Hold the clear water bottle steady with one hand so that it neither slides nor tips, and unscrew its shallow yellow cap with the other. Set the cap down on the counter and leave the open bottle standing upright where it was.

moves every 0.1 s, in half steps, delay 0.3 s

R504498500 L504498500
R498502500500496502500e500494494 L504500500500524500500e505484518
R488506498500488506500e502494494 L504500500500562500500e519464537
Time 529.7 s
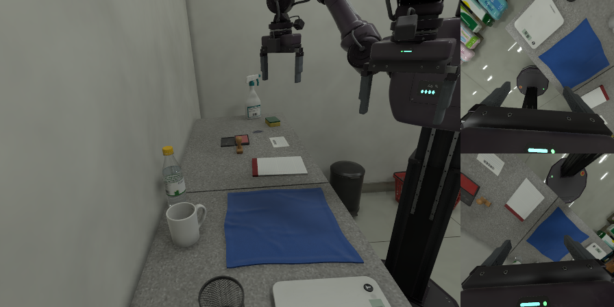C525 R536538460500600500572500430110e586471517 L574542369500600500428500570110e648472353

R472514497500476512500e494502498 L504498500500586500500
R456524494497462518500e484510503 L504498500500592500500
R446530492497454520500 L504498500500592500500
R442530490499452522500 L502498500500592502500
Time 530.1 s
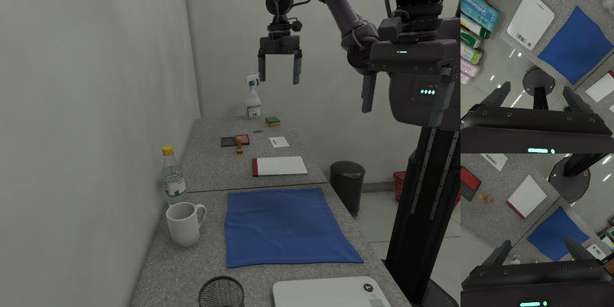C525 R533539460497600500576502435110e587470516 L574542369500600500453500588110e650468357

R442530490499450524500 L504500500500592500500
R444530490499450524500e475530517 L504498498500592500500
R444530488499452524500 L504498500500592500500
R442528486501452526500 L504498502500590500500
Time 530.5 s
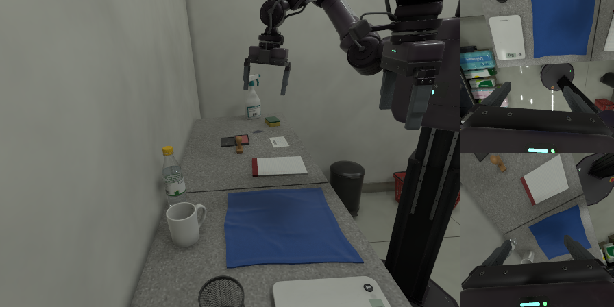C525 R520546459483598495593514465110e584473518 L574542369500600500523500597110e653464361

R445528482503454528500 L504498500500590502500
R447528480505456530500 L504500498500592502500
R449526476509456532500 L506500498500592500500e500494512
R449526474511456534500 L504498500500592500500e494500504
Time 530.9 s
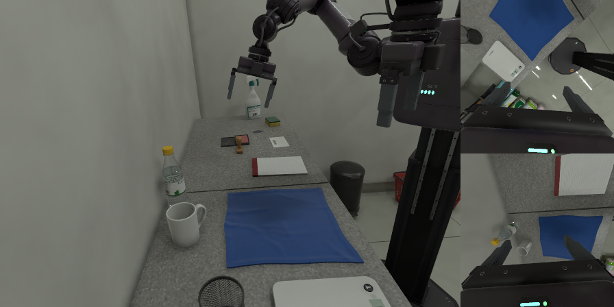C525 R507553456469594487595532501110e579478521 L574542369500600500581500559110e655462366

R449526474511458534500 L502498500500590500500e494502500
R451526474513460534500 L502498500500592500500e496502502
R455526474515462535500 L504498502500592500500e496502502
R459524475519464537500 L504500502500592500500e494502500
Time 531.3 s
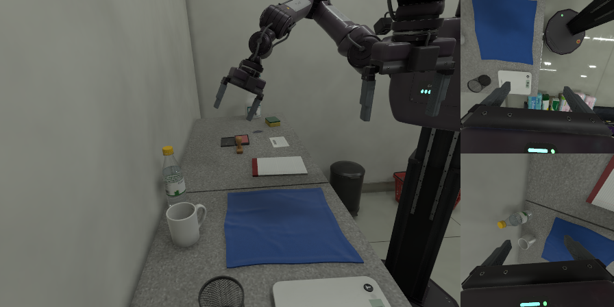C525 R495560450453586480579551534110e574481521 L574542369500600500600500491110e656460368

R461522473523468539500 L504500500500592500500e494502500
R465524473525470539500 L504498498500592500500e496502502
R469524473527472537500 L504498498500592500500e496502504
R473522475531476537500 L504498500500592500500e496502504
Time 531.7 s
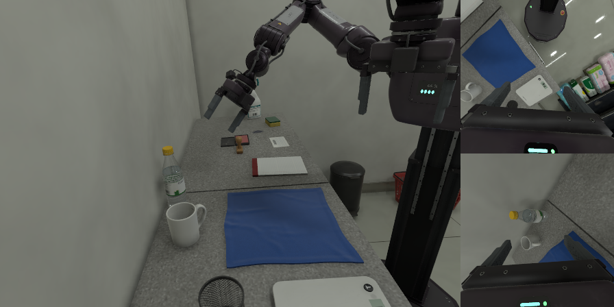C525 R484566445438574475550562561110e568484519 L574542369500600500570500428110e656460368

R477522477533478537500 L504500502500592500500e496502502
R483522479537480535500 L504500500500592500500e496502502
R491522484541486531500 L504498500500590500500e494502498
R496524486543490530500 L504498500502590500500e494502500
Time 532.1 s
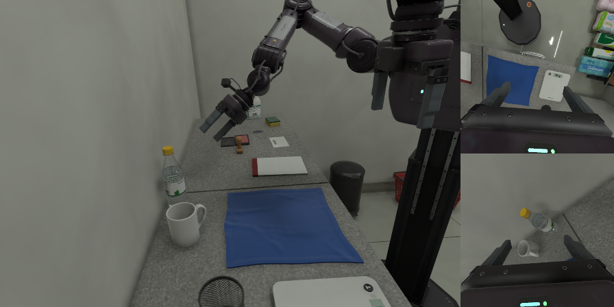C525 R476572439424561476518555581110e559488515 L574542369500600500506500400110e656460368

R498528488545492528500 L502500500502592500500e494502502
R494530490545494526500 L504500500500592500500e494502502
R480536491539496521500 L504498500500592500500e494502502
R464546493527496515500 L504498500500592500500e496502504
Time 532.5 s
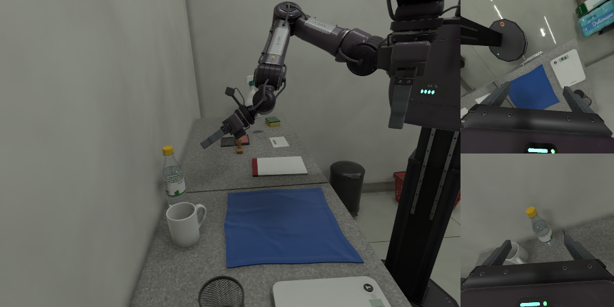C525 R473578435414548485499527596110e549494508 L574542369500600501440500420110e656460368

R462542493514498508500 L504498500500592500500e496502504
R472528495 L504498500500592500500
R486512500 L504498502500568500500
R498502502500498500500 L506498502500528500500
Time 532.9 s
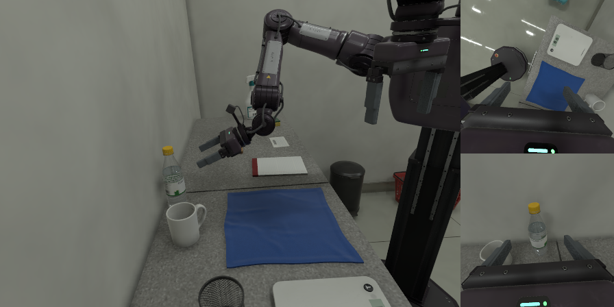C525 R467587433408538494494501600110e540500495 L574542369500600500402500479110e656460368

hold
R504496498500500500500
hold
hold
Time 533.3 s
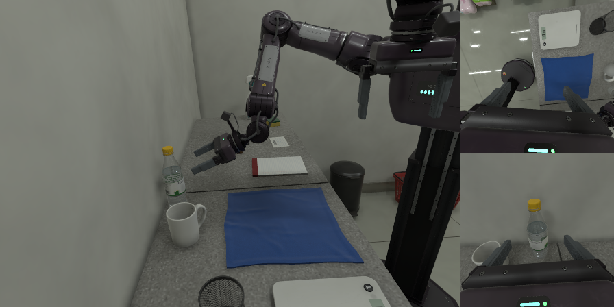C525 R464590433407537494493500600110e537501490 L574542369500600500402500519110e657459371

hold
hold
hold
R506496502 L508498500
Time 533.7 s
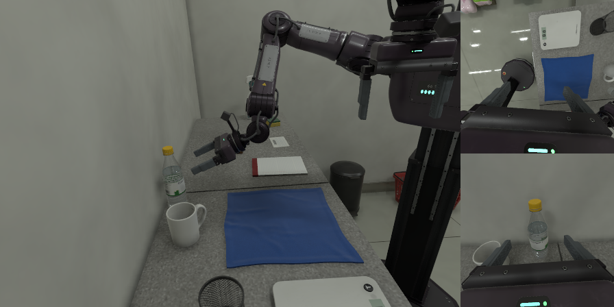C525 R464590433408538494494500600110e537501490 L574542369500600500402500518110e657459370

R506494502 L508498500
hold
hold
hold
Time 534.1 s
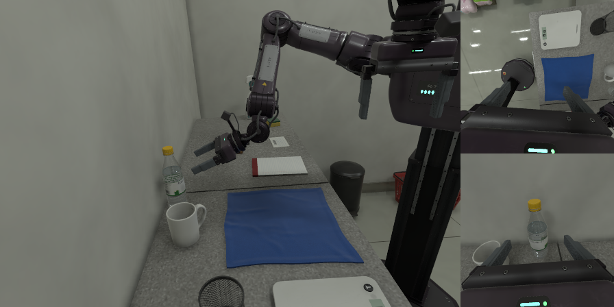C525 R464590433408538494494500600110e538501490 L575542369500600500402500518110e657459370

R494502500
R484506499
R468514499
R452522498
R442526496
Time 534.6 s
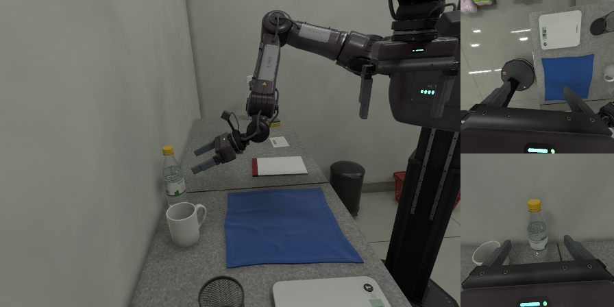C525 R463590433408538494494500600110e537501490 L575542369500600500402500518110e657459370

R440524496500500500494
R446522498
R458516499
R472510499
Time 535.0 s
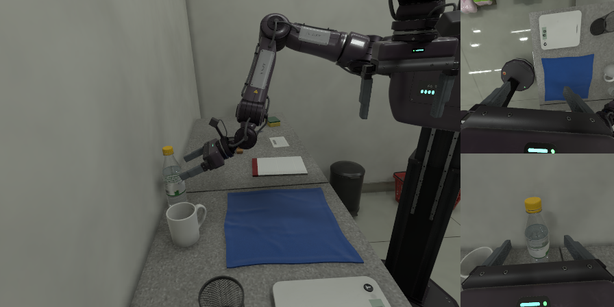C525 R453595433407537494494500600110e535504483 L575542369500600500402500518110e657459370

R484504497500498500494
R494500500
R500498502500500502494
hold
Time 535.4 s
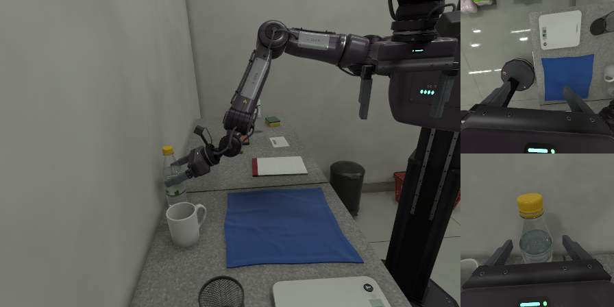C525 R442599432407538494494500600104e533508477 L574542369500600500402500518110e658458370

R504496500500500500494
hold
R504498500500500500494
R504498500
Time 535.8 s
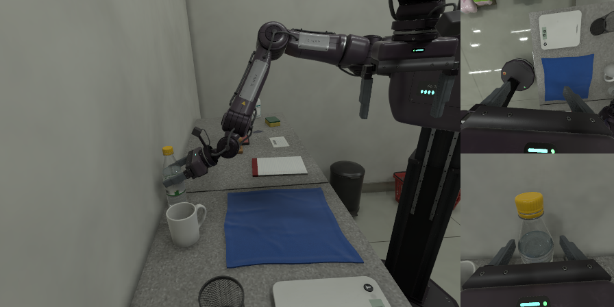C525 R441600432407537494493500600092e532509476 L575542369500600500402500518110e658458370

R504496500500500500494
hold
R502496500500500500494
hold
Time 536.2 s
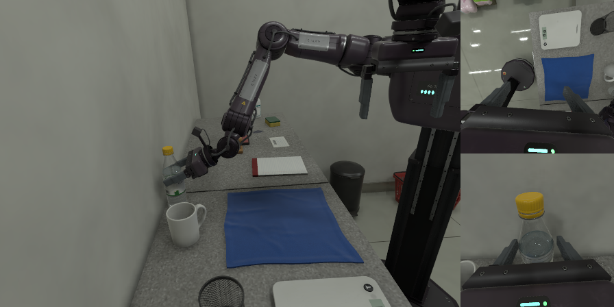C525 R441600432407537494493500600080e532509476 L575542369500600500402500518110e658459370

R504498500500500500494
hold
R504498502500500500494
hold
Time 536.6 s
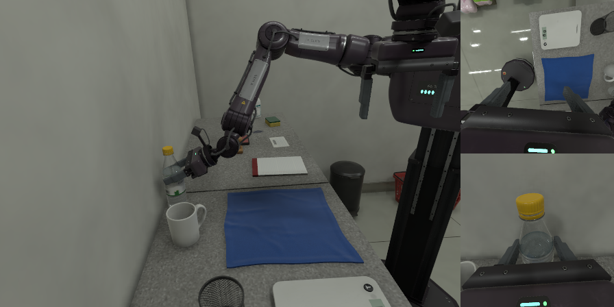C525 R441600432408538494493500600068e532509476 L575542369500600500402500518110e658459370

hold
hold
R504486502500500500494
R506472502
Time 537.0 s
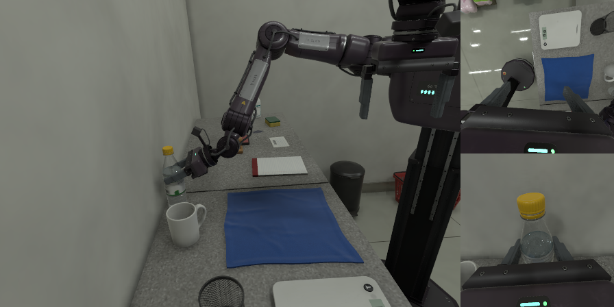C525 R441600432408538494493500600060e532509476 L575542369500600500402500518110e658459370

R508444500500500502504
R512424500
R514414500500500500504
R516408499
